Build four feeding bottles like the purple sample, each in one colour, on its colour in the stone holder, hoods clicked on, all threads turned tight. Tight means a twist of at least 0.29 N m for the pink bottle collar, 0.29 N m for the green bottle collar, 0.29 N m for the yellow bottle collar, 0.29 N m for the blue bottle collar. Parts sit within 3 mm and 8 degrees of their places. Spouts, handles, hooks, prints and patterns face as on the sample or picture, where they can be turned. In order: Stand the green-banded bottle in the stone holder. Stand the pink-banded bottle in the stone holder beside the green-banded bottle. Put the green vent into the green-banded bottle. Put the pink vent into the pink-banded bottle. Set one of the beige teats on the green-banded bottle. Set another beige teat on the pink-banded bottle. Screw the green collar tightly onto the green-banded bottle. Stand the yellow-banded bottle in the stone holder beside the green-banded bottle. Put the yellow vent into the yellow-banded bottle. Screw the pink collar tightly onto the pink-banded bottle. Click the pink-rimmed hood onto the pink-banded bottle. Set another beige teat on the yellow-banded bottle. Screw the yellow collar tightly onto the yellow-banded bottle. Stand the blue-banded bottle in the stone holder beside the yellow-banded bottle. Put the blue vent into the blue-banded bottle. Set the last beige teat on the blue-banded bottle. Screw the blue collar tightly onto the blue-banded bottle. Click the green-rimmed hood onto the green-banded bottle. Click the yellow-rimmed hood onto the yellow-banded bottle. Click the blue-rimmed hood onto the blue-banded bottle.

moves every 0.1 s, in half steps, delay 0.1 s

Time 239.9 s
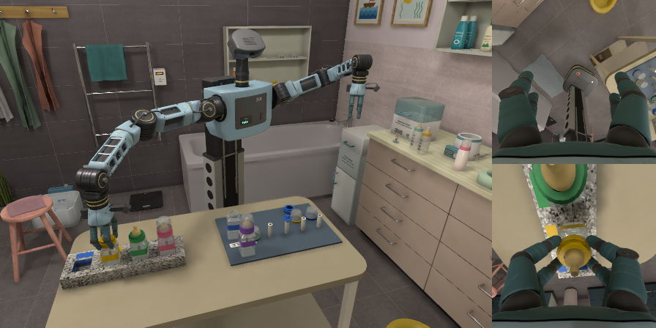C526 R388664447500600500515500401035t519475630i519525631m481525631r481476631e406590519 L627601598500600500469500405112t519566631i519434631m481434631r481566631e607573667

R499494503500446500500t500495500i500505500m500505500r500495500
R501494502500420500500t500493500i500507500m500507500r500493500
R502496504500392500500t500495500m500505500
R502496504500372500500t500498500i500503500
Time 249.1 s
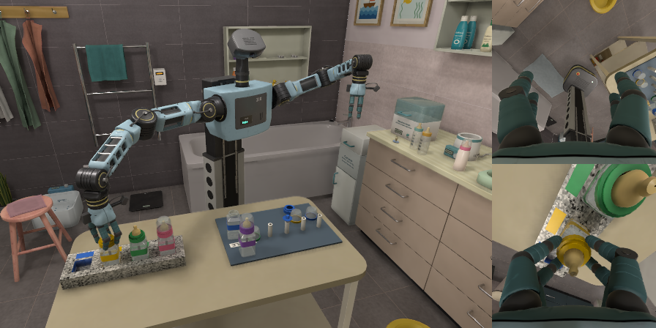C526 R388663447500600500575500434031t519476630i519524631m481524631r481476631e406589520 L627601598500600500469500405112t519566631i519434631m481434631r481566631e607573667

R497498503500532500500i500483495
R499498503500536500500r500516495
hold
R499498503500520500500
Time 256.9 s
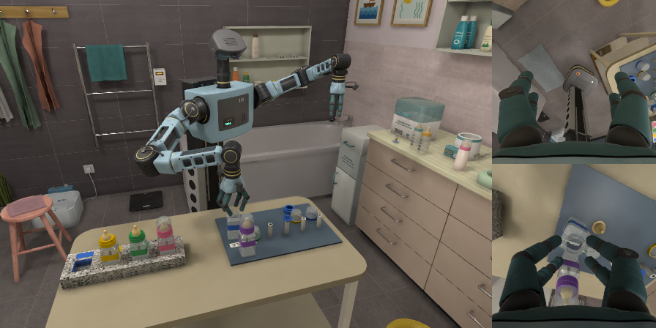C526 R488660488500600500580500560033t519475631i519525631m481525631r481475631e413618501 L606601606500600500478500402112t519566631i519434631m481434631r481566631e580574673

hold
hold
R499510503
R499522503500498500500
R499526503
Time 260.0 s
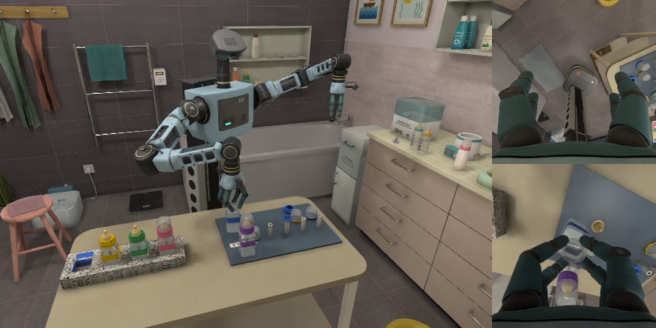C526 R487655487500600500580500561014t519485630i519515631m481516631r481484630e413615500 L606602606500600500478500402112t519566631i519434631m481434631r481566631e580574673

R432350477500498500500e462418497
R403360465
R375388455500496500500
R351422445501494502500
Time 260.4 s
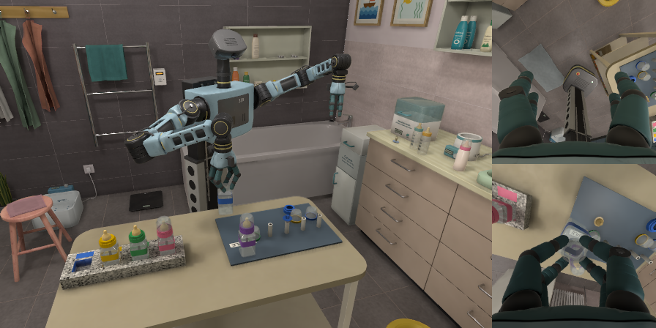C526 R479632484500600500579500561014t519485630i519515631m481516631r481484630e407602499 L606602606500600500478500402112t519566631i519434631m481434631r481566631e580574673

R336452441501494502500e381352600
R328472438501494502500
R326482437500494500500
R323486436
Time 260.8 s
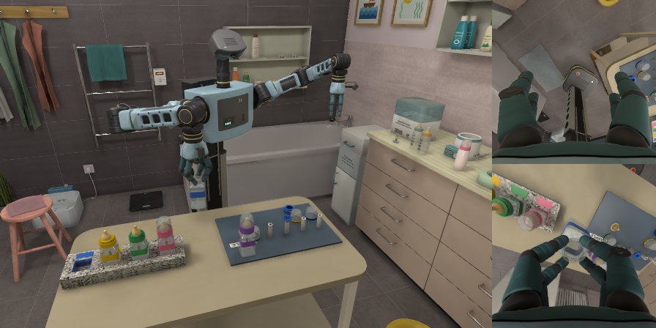C526 R455623475500600500577500564014t519485630i519515631m481516631r481484630e389580512 L606601606500600500478500402112t519566631i519434631m481434631r481566631e580574673

R323488436498496501500
R323490436498496501500
R323490436499494503500e481490538
R323490436499494503500
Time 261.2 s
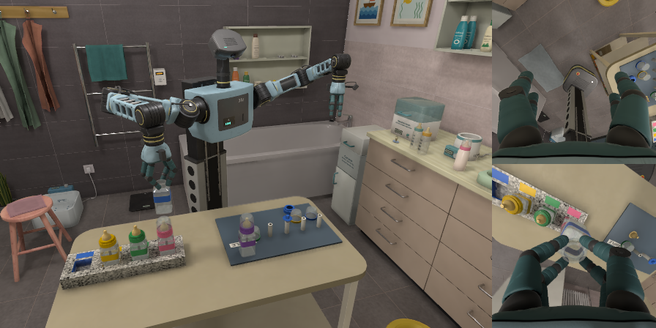C526 R428621465501600500575499566014t519485630i519515631m481516631r481484630e382570526 L606601606500600500478500402112t519566631i519434631m481434631r481566631e580574672

R323490436499494503500
R323492436499494503500
R325500435499494503500
R328512436498494505500
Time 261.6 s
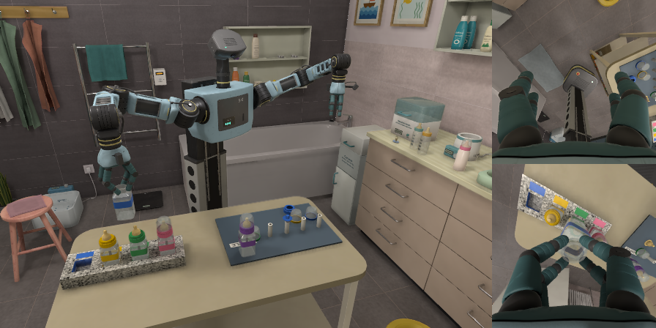C526 R400619454502600500573498568014t519485630i519515631m481516631r481484630e380570528 L606601606500600500478500402112t519566631i519434631m481434631r481566631e580574672

R341540441500494504500
R362578450
R396616464
R437640479500498504500
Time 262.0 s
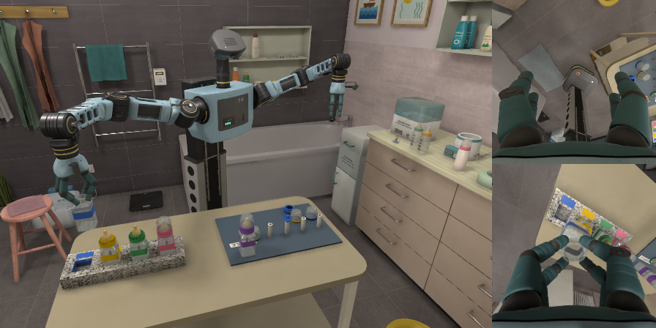C526 R374624445502600500571498570014t519485630i519515631m481516631r481484630e384575520 L606601606500600500478500402112t519566631i519434631m481434631r481566631e580574672

R470640491
R491626499
R501602502
R502574504
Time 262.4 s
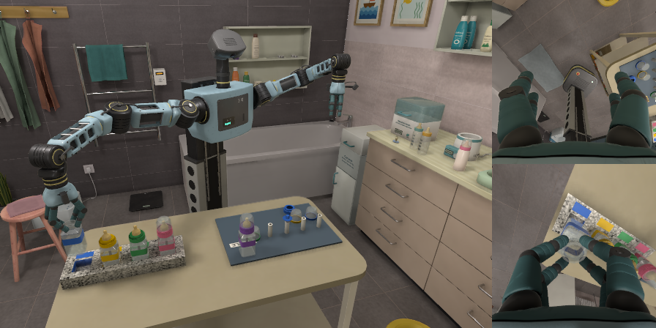C526 R366645442501600500571499571014t519485630i519515631m481516631r481484630e386582515 L606601606500600500478500402112t519566631i519434631m481434631r481566631e580574672

R502548504
hold
R501510502
R501502502
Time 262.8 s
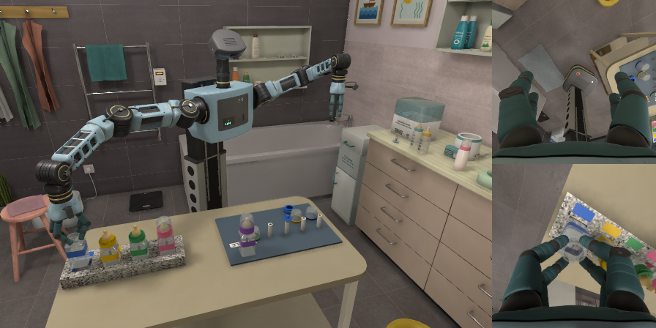C526 R366655442500600500571500571014t519485630i519515631m481516631r481484630e387585514 L606601606500600500478500402112t519566631i519434631m481434631r481566631e580574672

hold
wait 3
R502498504
hold
Rt499505498i501489495m501489495
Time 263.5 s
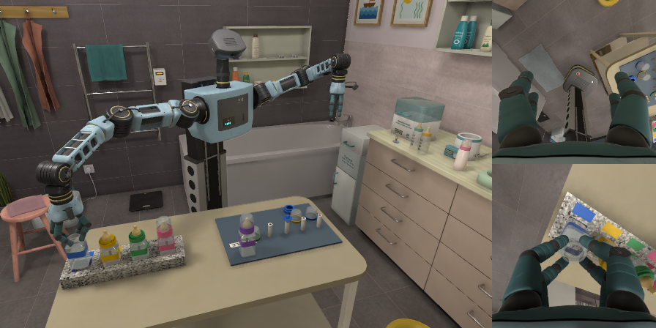C526 R366655442500600500571500571014t519485630i519515631m481516631r481484630e387585514 L606601606500600500478500402112t519566631i519434631m481434631r481566631e580574672

R502498504
hold
hold
hold
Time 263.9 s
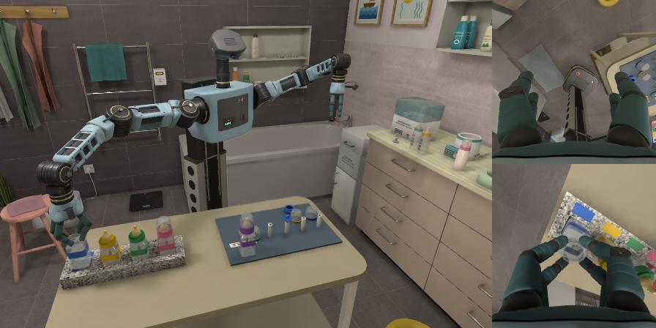C526 R366655442500600500571500571014t519485630i519515630m481515630r481484630e387585514 L606601606500600500478500402112t519566631i519434631m481434631r481566631e580574672

R499508503
R498520501498498501500
R500534500
R500542500
R501538502
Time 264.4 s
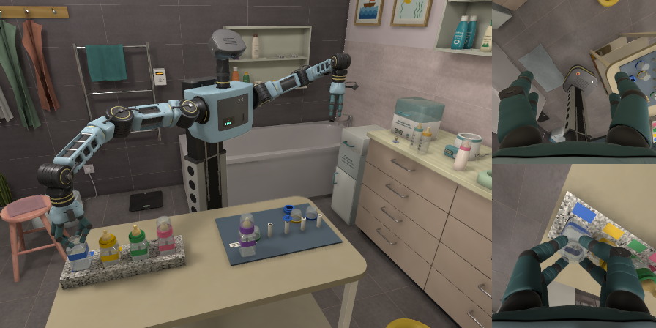C526 R366658442500600500570500571014t519485630i519515630m481515630r481484630e387585513 L606601606500600500478500402112t519566631i519434631m481434631r481566631e580574672

R499530503
hold
hold
hold
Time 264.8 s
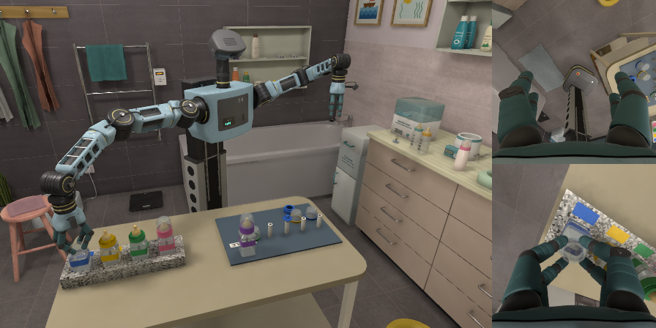C526 R366664441500600500570500572014t519485630i519515630m481515630r481484630e388587512 L606601606500600500478500402112t519566631i519434631m481434631r481566631e580574672

hold
Rt500503499i500495498m500495498r500506498
R501496502t500501500i500501500m500500501r500501500
R501494502t500498500i500502500m500502500r500498500
R500490504t500496500i500504500m500504500r500496500
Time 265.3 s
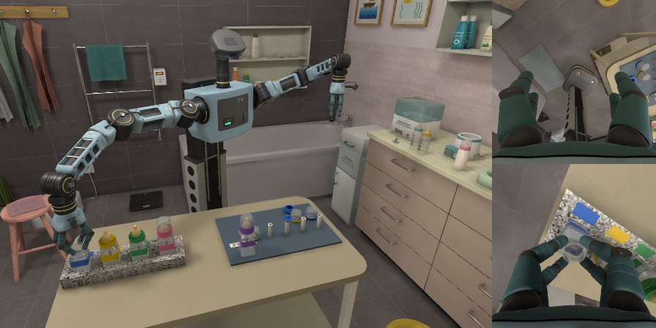C526 R366664441500600500570501572016t519484631i519516630m481517631r481483631e388587512 L606601606500600500478500402112t519566631i519434631m481434631r481566631e580574672

R500482504t500491500i500507500m500508500r500492500
R502472504t500490500i500509500m500509500r500491500
R504460505t500494500m500506500r500494500
R511446506i500503500e485484517
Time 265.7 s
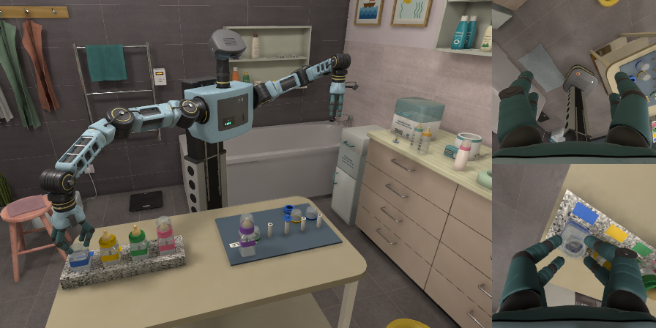C526 R366661441499600500570501571033t519475631i519524630m481524631r481476631e388586513 L606601606500600500478500402112t519566631i519434631m481434631r481566631e580574672

R524428510i500501500
R543416514i500500501
R573412524
R602420531
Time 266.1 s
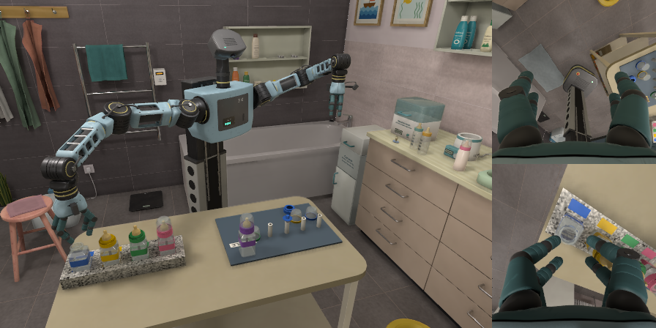C526 R370650443499600499570501571036t519474631i519526631m481526631r481474631e385582516 L606601606500600500478500402112t519566631i519434631m481434631r481566631e580573672

R634442539
R656464545501500497500
R668484549
R674496553e500492504
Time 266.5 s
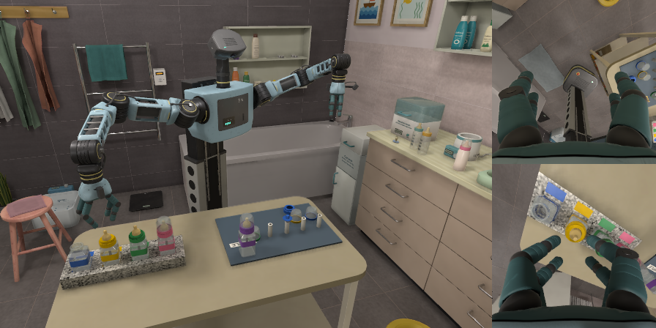C526 R391641448499600499570502571036t519474631i519526631m481526631r481474631e382575523 L606601606500600500478500402112t519566631i519434631m481434631r481566631e580573672

R676502552
R676504552
R676504552
R677506554
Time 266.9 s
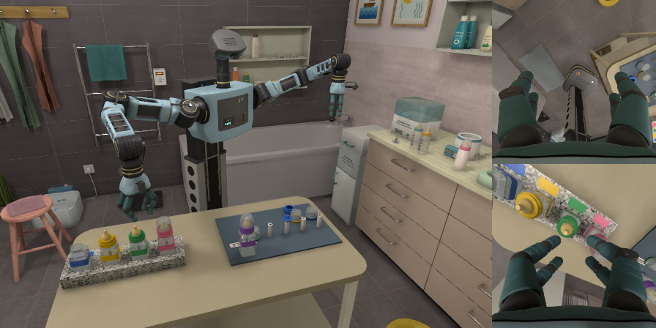C526 R418641455499600499570501571036t519474631i519526631m481526631r481474631e382574523 L606601606500600500478500402112t519566631i519434631m481434631r481566631e580574672

R676506552
R676506552
R676504552
R676504552
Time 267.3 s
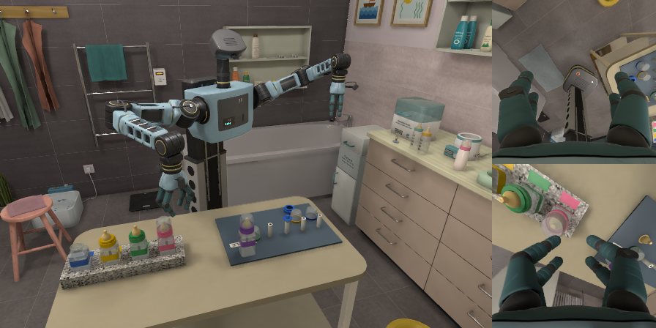C526 R446642463499600499570501572036t519474631i519526631m481526631r481474631e387580514 L606601606500600500478500402112t519566631i519434631m481434631r481566631e580574672

R675504550
R675504550e622610425
R673504551e642600436
R673502551e654580448
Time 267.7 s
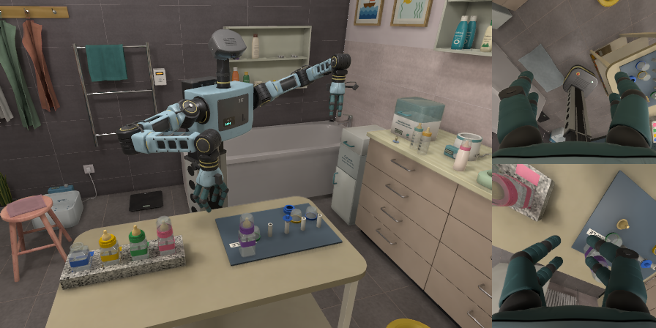C526 R474643470500600500570500571036t519474631i519526631m481526631r481474631e401597501 L606601606500600500478500402112t519566631i519434631m481434631r481566631e580574672

R674502553e661558460
R674504553e661530471
R674504553e662504482
R673506551e661494495
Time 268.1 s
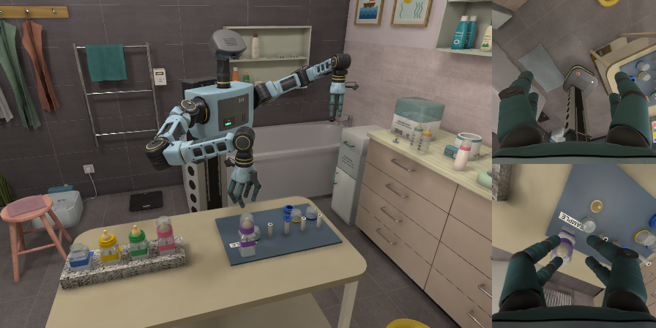C526 R501644477499600500570500571036t519474631i519526631m481526631r481474631e426608494 L606602606500600500478500402112t519566631i519434631m481434631r481566631e580574673

R670518548
R663536547
R642562542
R617584535
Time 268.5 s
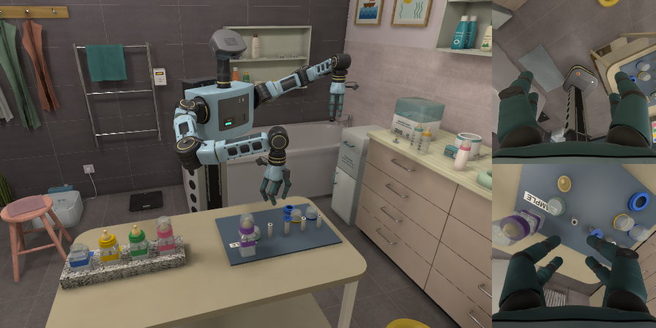C526 R528647485499600500570500571036t519474631i519526631m481526631r481474631e451608494 L606602606500600500478500402112t519566631i519434631m481434631r481566631e580574673

R580596525
R547596515
R520580507
R507560501
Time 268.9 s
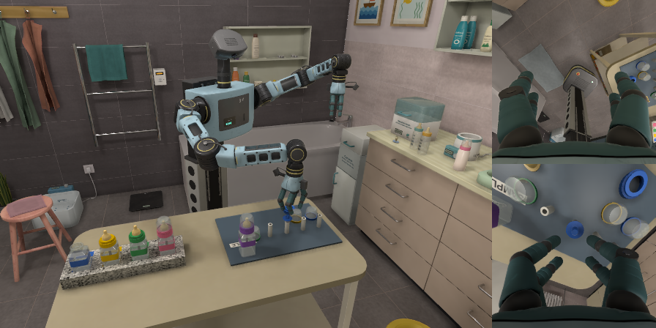C526 R542661489499600500570501571036t519474631i519526631m481526631r481474631e466611500 L606602606500600500478500402112t519566631i519434631m481434631r481566631e580574673

R500536500
hold
R497506499
hold
